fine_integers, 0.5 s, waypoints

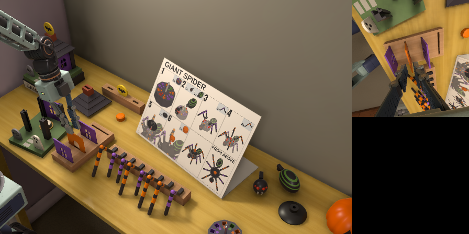R 376 -24 132, -2 -28 -96, 100 -8 0, 18. Base. Camera -306 -869 1131, 61 40 -68, 55 -84 0
37617,-2422,13216,21538,19921,-3041,1798,0,0,0

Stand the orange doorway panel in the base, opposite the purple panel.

37641,-2372,8908,21539,19923,-3045,1800,5,-7,2
